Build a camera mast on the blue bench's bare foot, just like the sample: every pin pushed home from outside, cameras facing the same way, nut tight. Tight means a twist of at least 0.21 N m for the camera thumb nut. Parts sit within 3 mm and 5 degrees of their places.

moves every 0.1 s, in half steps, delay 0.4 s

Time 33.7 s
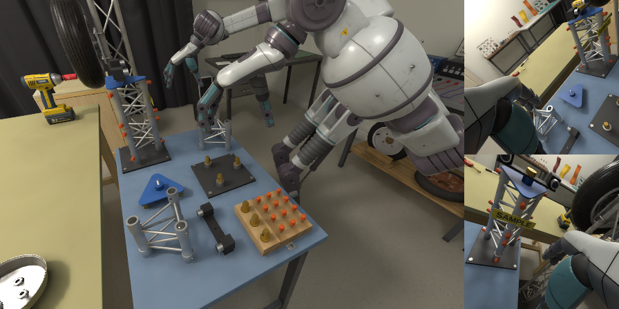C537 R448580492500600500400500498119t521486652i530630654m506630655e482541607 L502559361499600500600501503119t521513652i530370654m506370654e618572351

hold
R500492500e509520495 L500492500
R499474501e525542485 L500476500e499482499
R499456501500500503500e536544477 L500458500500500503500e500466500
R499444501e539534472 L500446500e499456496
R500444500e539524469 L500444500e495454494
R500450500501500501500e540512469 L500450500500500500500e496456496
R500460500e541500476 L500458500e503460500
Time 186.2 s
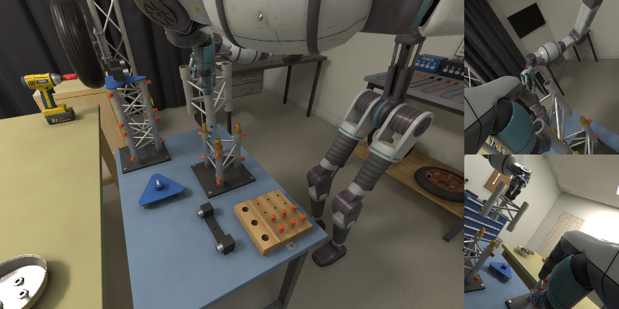C537 R460577494476581447465442426011t521536654i523581655m509555593e585563575 L483545389504598521503521402018t522461652i533423655m508423655e576497298

L502532502e500516502
L500516500e502510500
Le502506500
hold
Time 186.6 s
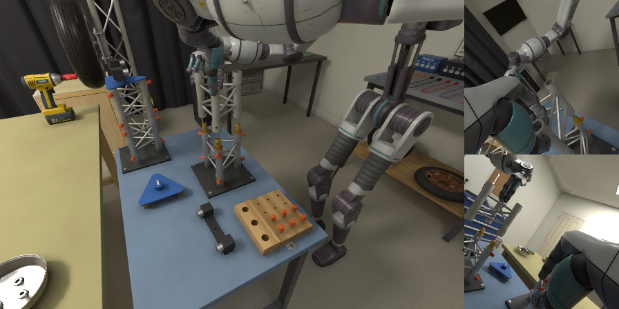C537 R460577494476581447465442426011t521536654i523581655m509555593e585563575 L487552397501599511493511401018t521461652i533423655m508423655e572495302

hold
L500500500504500501500
L500498498
L501500496504502499500
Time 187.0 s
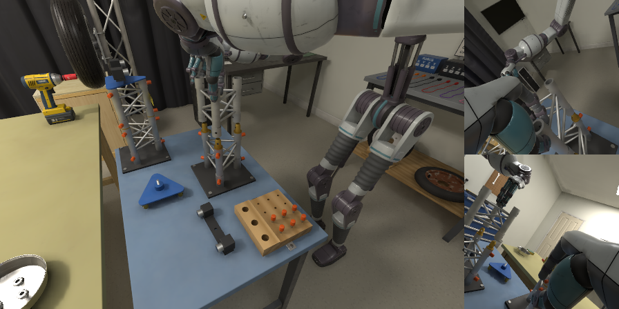C537 R460577494476581447466442426011t521536654i523581655m509555593e585563575 L487554397500599511493511401018t521461652i533423655m508423655e572496302

L503506496507504497500
L503512496
L500512498
L500506500i498516494m500515492
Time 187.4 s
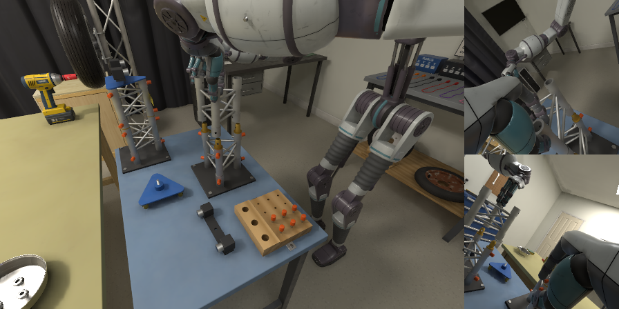C537 R460577494476581447466442426011t521536654i523581655m509555593e585563575 L487554397500599512492512401018t521461652i533423655m508423655e572497302

L500504500
L500508500
L502516500
L502516500e500504502
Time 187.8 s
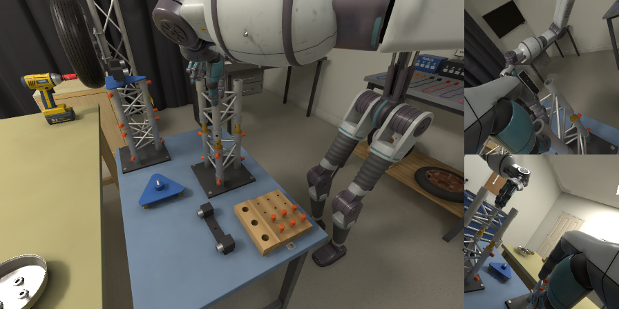C537 R460577494476581447466442426011t521536654i523581655m509555593e585563575 L487557396502599514491514401018t521461652i533423655m508423655e572500302

L500506500e498498500
hold
hold
hold
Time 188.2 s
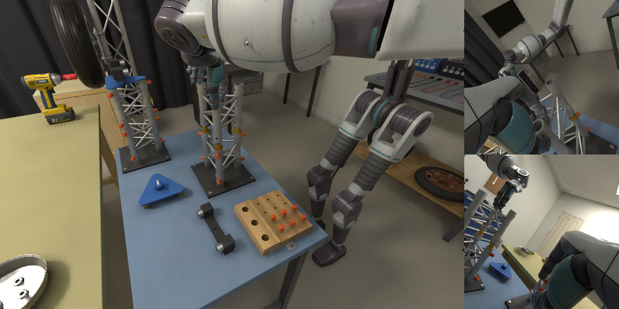C537 R460577494476581447466442426011t521536654i523581655m509555593e585563575 L487560396502599514491514401018t521462652i534424655m508423655e572501303

L500498500504502501500
hold
hold
hold
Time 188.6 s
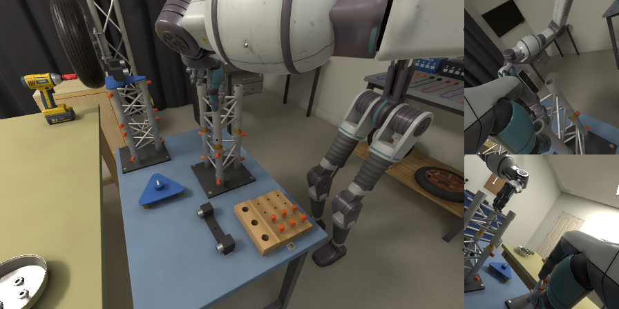C537 R460577494476581447466442426011t521536654i523581655m509555593e585563575 L487560396502599514491514401018t521462652i534424655m508423655e572501302

hold
Lt501477493i496516494
hold
L500500500
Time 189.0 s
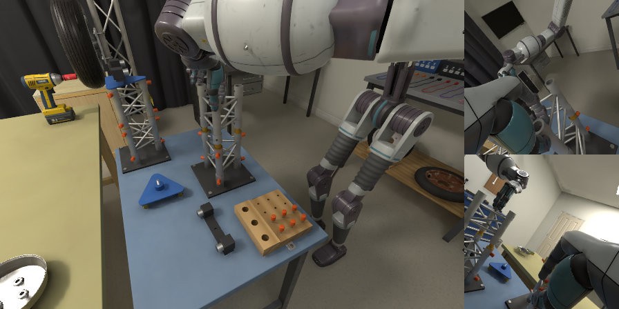C537 R460577494476581447466442426011t521536654i523581655m509555593e585563575 L487561396502599514490514402018t521462652i534424655m508423655e572501303

L500506500
L500512500
L500514500
L500514502
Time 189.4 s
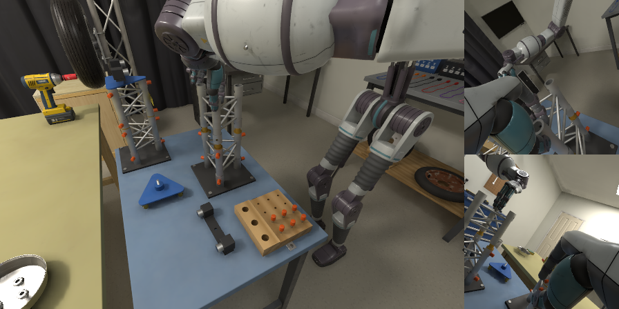C537 R460577494476581447466442426011t521536654i523581655m509555593e585563575 L487561396502599514490514402018t521462653i533424655m508423655e572501303

L500516502502500498500
L499516504
hold
Lt502474492i498515495m500513494
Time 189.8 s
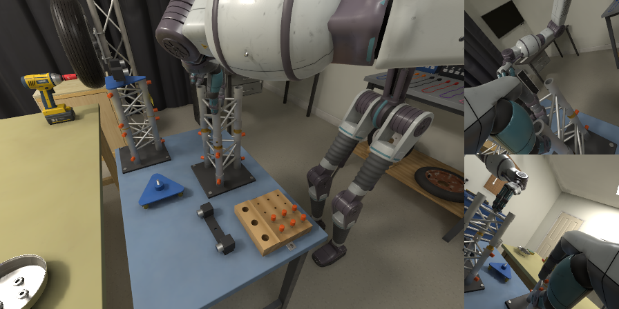C537 R460577494476581447466442426011t521536654i523581655m509555593e585563575 L487563396502599514490514402018t521463653i533424654m508424654e572502303

hold
L499512506
hold
hold
hold
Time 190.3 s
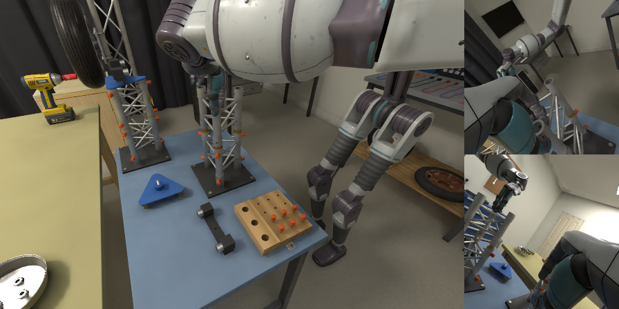C537 R460577494476581447466442426011t521536654i523581655m509555593e585563575 L487563395502599514491515402018t521464653i533425654m508425653e572503303

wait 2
L499508506
L499504504
L500498502
L500494502
L500492502
L500492500
L500494500
hold
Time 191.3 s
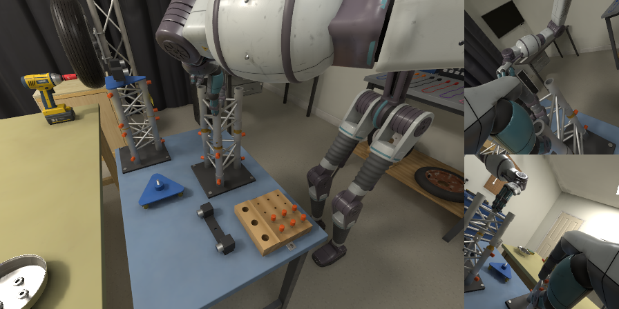C537 R460577494476581447465442426011t521536654i523581655m509555593e585563575 L487563395502599514490515402018t521464653i533425654m508425654e572503303

hold
hold
hold
hold
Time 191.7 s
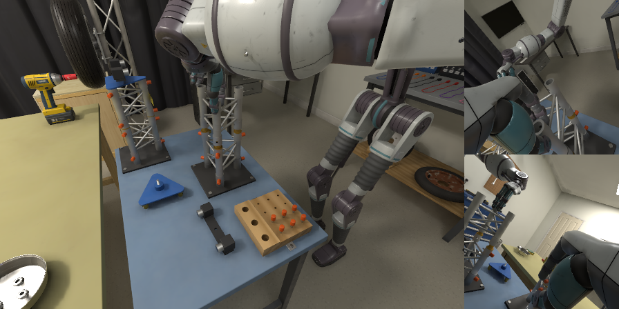C537 R460577494476581447466442426011t521536654i523581655m509555593e585563575 L487562396502599514490515402018t521463653i533425655m508424654e572503303

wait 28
Li498516494m500513494
hold
hold
hold
hold
hold
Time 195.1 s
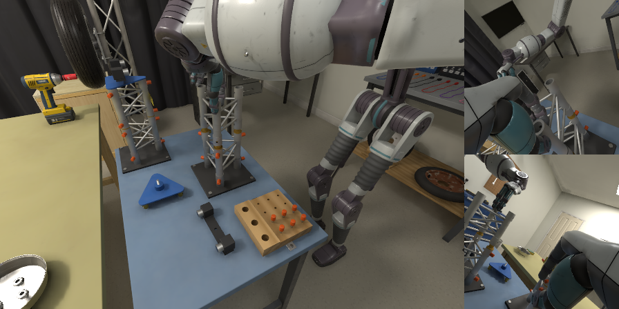C537 R460577494476581447466442426011t521536654i523581655m509555593e585563575 L487562395502599514490515402018t521463653i533425655m508424654e572503303

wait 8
L500502502500502500500
L499506504498500500500
L499510506498500498500
L499510506498500498500t503475492i496517493e493494507
L499510504
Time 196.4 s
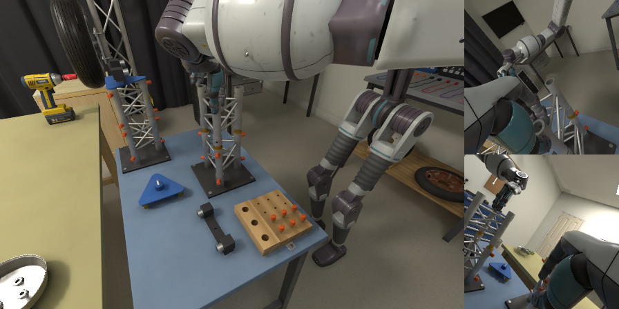C537 R460577494476581447466442426011t521536654i523581655m509555593e585563575 L487562395502599514490515402018t521463653i534425655m509424654e572503303

L500504502500500500500
hold
hold
hold
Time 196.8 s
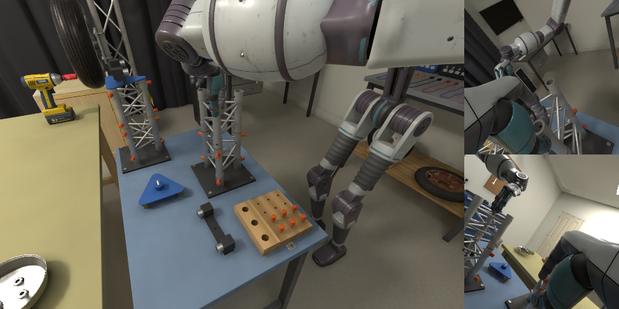C537 R460577494476581447466442426011t521536654i523581655m509555593e585563575 L487565397503599512491512401018t521463653i533425654m509424654e571502304

hold
hold
hold
hold
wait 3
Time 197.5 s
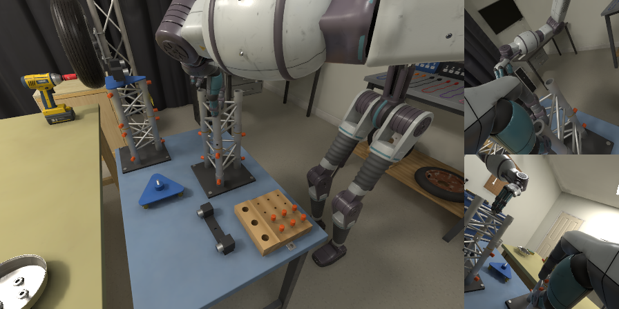C537 R460577494476581447466442426011t521536654i523581655m509555593e585563574 L487565397503599511491511401018t521463653i533425654m509424654e571502304

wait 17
L500504500500500500500t502483495i499511496m500508496
Lt500496499i500503499m500502499
Lt500501500i500499500m500499500
hold
Lt500501500i499499500m500499500
L500502500
Lt500503500i499497500m500497500
Lt501507500i500491500m500491500
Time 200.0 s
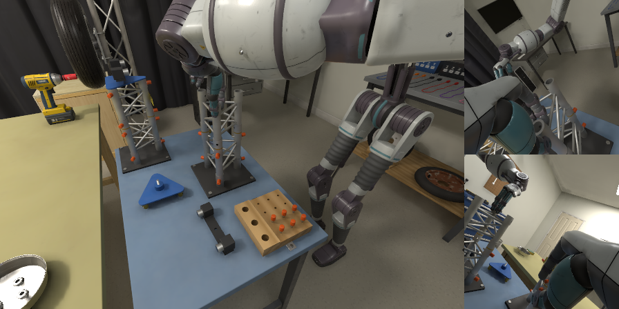C537 R460577494476581447466442426011t521536654i523581655m509555593e585563575 L487565397503599511491511401021t521464653i533424655m509423654e570502304

Lt501511500i501486500m500486500
Lt501507500i501490500m500490500
Lt500503500m500496500
hold
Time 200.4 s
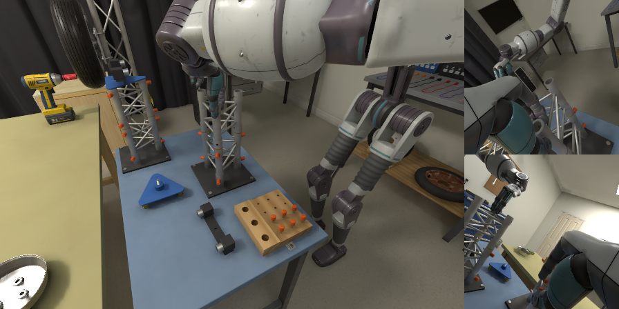C537 R460577494476581447466442426011t521536654i523581655m509555593e585563575 L487566397503599511491511401025t520466653i532422655m509421655e571502304

L500494500t500499500
L500478500
L500462500
L500452500
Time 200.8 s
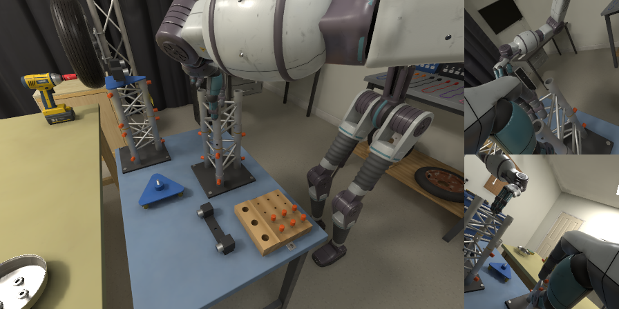C537 R460577494476581447466442426011t521536654i523581655m509555593e585563574 L487566397503599511491511401046t521475653i533409655m509409655e571502304

L500454500e499474496
L500466500
L500480500
L500492500
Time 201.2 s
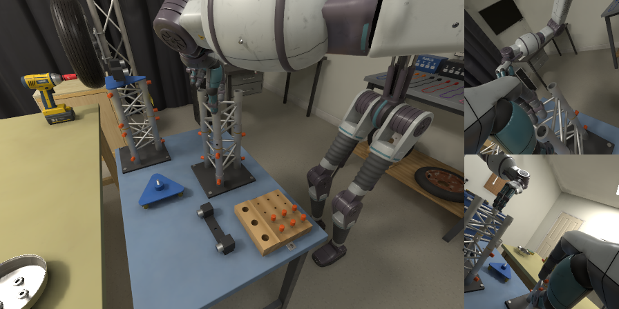C537 R460577494476581447466442426011t521536654i523581655m509555593e585563574 L487558397503599511491511401045t521474653i533409655m509409655e571499304

hold
hold
hold
Lt500502501i500497501m500502499
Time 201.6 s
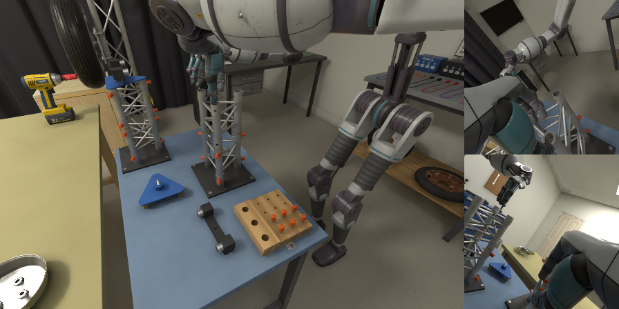C537 R460577494476581447466442426011t521536654i523581655m509555593e585563575 L487553397503599511491511401045t521474653i533409655m509409655e571496303

Lt500512502i498486502m499517489
Lt500526501i493472501m498533467
Lt500531499i493468498m499533454
Lt501524498i492479497m500517456
Lt500517497i494487496m501505475
Lm501502489
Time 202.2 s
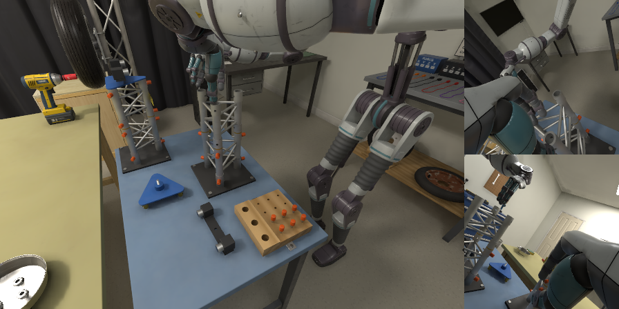C537 R460577494476581447466442426011t521536654i523581655m509555593e585563575 L487553397503599511491511401050t521481655i532401657m508420648e570496303

Li498497499m501501493
hold
Lm500499496
Lt500495501
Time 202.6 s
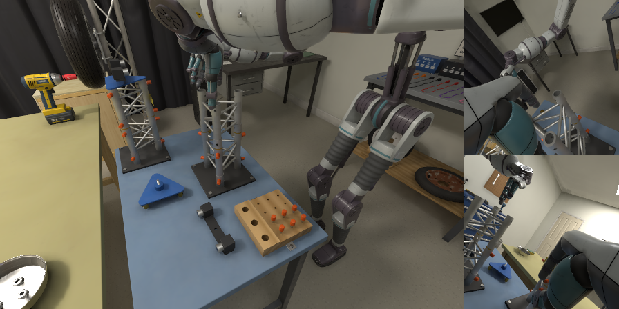C537 R460577494476581447466442426011t521536654i523581655m509555593e585563575 L487553397503599511491511401082t522511653i523372653m508445599e570496303

L506502489500498500500t500491501i500504501
L514504476498496502500t500489501i500507502
L525506459495492503500t500489500i500509501
L533508449495490503500t500489500i500510501e549490457
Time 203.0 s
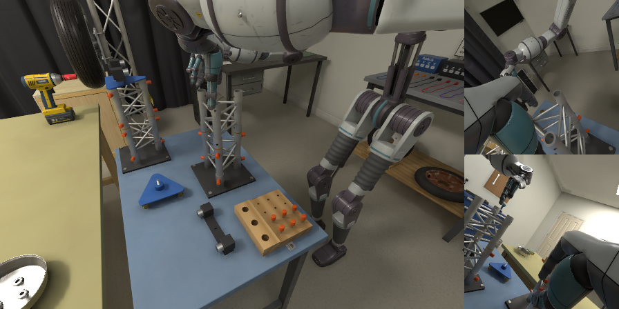C537 R460577494476581447466442426011t521536654i523581655m509555593e585563575 L487553397503599511491511401084t521513652i522371653m508446593e570496303

L536512439495486503500t500489500i500511500e560488453
L537516433493484505500t500489500i500510500e566490452
L537520433491480507500t500489500i500511500e572490453
L537528435491478507500t500489500i500511500e572492457
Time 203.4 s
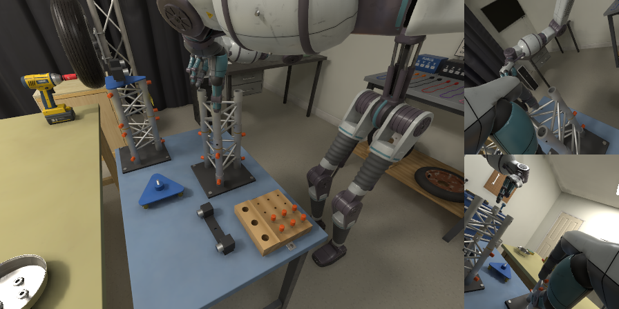C537 R460577494476581447466442426011t521536654i523581655m509555593e585563575 L492554389501600508496508400065t521499653i522381655m508446593e578495297

L529532444491476509500t500489500i500511500
L526538453490476511500t500491500i500511500
L524546465490476511500t500491500i500511500
L521548473490476513500t500492500i500511500
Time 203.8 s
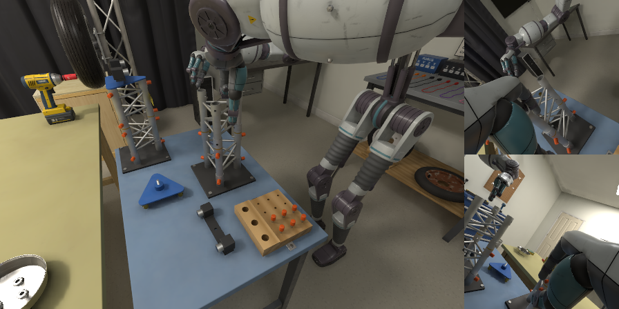C537 R460577494476581447466442426011t521536654i523581655m509555593e585563574 L499558376497600503509503400047t521487653i522393655m508446593e590494289

L520552479490476513500t500492500i501511500
L521556485490478513500t500491500i501511500e534502487
L524558492490478515500t500492500i501506500
L527560494489478517500t500497500i500505500
